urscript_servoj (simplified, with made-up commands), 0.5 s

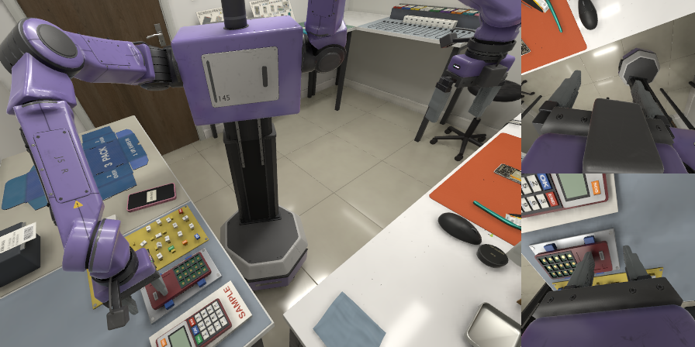R joints 121 20 20 81 127 57 -23, 576 -261 40, -1 0 -100, 48 -88 -1, 53. L joints 157 -14 -53 117 51 -74 -43, 351 470 256, 0 0 -100, 0 -100 0, 94. Torso joints 777. Base. Camera 807 -6 559, -74 3 -67, 11 99 -7
right: servoj([2.1098, 0.3530, 0.3472, 1.4202, 2.2213, 0.9868, -0.4013])
right: rq_move(113)
left: servoj([2.7356, -0.2391, -0.9216, 2.0360, 0.8856, -1.2897, -0.7560])
left: rq_move(0)
set_torso([0.777])
set_base([0.000, 0.000, 0.0000])

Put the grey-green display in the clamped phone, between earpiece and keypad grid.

right: servoj([2.2894, 0.3484, 0.1925, 1.6580, 2.3366, 0.8439, 0.2932])
right: rq_move(106)
left: servoj([2.7348, -0.2381, -0.9219, 2.0350, 0.8854, -1.2889, -0.7563])
